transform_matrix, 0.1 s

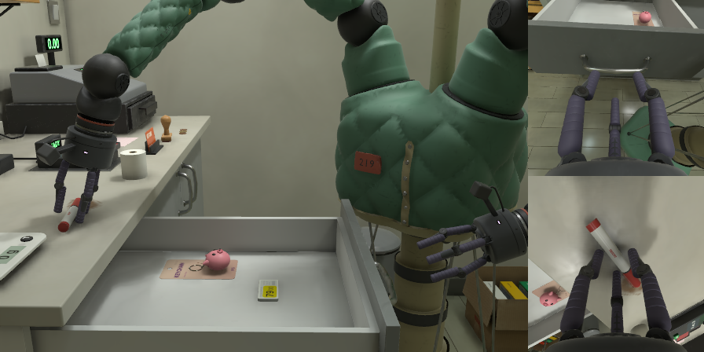R 725 -281 158, 25 -18 -95, 78 -55 31, 42. L 308 187 80, 66 -66 -37, -48 -74 47, 56. Camera 1073 583 466, -66 -70 -28, -73 69 -1
right matrix: 0.575 0.778 0.253 0.725 0.818 -0.547 -0.177 -0.281 0.001 0.308 -0.951 0.158; gripper: 0.042
left matrix: 0.583 -0.479 0.656 0.308 0.128 -0.744 -0.656 0.187 0.802 0.466 -0.372 0.080; gripper: 0.056

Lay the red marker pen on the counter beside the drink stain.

right matrix: 0.574 0.779 0.252 0.720 0.819 -0.547 -0.175 -0.278 0.002 0.307 -0.952 0.175
left matrix: 0.583 -0.479 0.656 0.308 0.127 -0.744 -0.656 0.187 0.802 0.466 -0.374 0.080
